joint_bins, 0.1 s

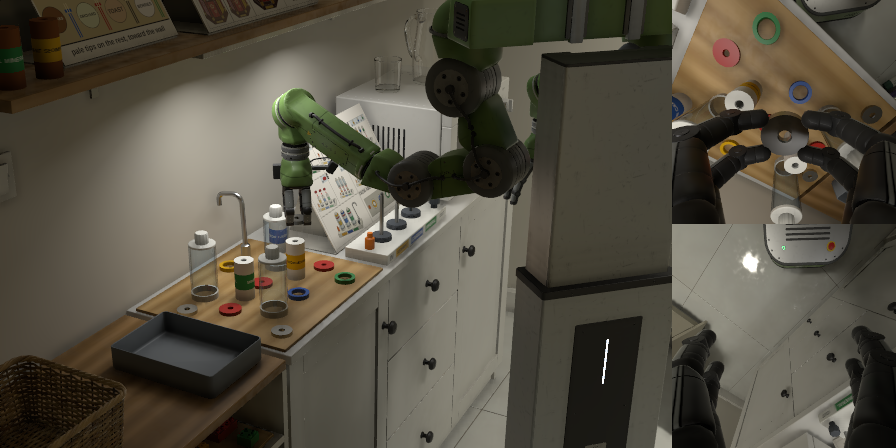R joints -13 -49 89 79 105 165 28, 366 -130 971, 0 0 -100, 0 100 0, 126, tips 18 -74 147, 18 74 147, -18 74 147, -18 -74 147. L joints 43 -26 86 57 112 157 60, 355 458 971, -1 0 -100, -99 15 1, 27, tips 19 22 130, 18 -21 130, -18 -20 130, -18 21 131. Torso joints 741. Base. Camera -1525 891 1749, 89 -25 -38, -27 -96 -1

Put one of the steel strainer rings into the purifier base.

128 129 127 128 128 128 128 255 128 128 128 128 128 128 128 128 128 128 128 128 115 130 125 129 127 129 145 25 128 128 128 128 128 128 128 128 128 128 128 128 129 128 128 128
